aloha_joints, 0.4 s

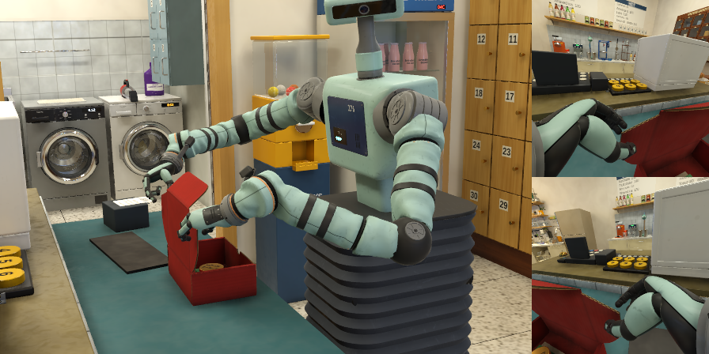R joints 40 63 -39 105 86 -37 65, 534 -168 185, -1 76 -65, 100 1 0, 14, tips 12 21 104, 13 58 106, 5 37 63. L joints 28 40 -13 106 81 -65 65, 532 153 184, 0 -77 -64, -100 0 0, 24, tips 12 -21 105, 17 -58 105, 3 -58 106. Torso joints 263. Base. Camera 874 1444 588, -35 -91 -21, -93 37 -2
[0.493, 0.702, -0.231, 1.848, 1.409, -1.135, 1.129, 0.30, 0.012, -0.021, 0.105, 0.017, -0.058, 0.105, 0.003, -0.058, 0.106, 0.692, 1.103, -0.674, 1.835, 1.496, -0.654, 1.134, 0.17, 0.012, 0.021, 0.104, 0.013, 0.058, 0.106, 0.005, 0.037, 0.063, 0.263, 0.000, 0.000, 0.000]

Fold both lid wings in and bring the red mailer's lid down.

[0.491, 0.669, -0.256, 1.840, 1.359, -1.117, 1.133, 0.30, 0.012, -0.020, 0.105, 0.017, -0.058, 0.105, 0.003, -0.058, 0.106, 0.683, 1.068, -0.686, 1.844, 1.404, -0.652, 1.200, 0.17, 0.013, 0.020, 0.104, 0.013, 0.058, 0.105, 0.005, 0.037, 0.063, 0.263, 0.000, 0.000, 0.000]
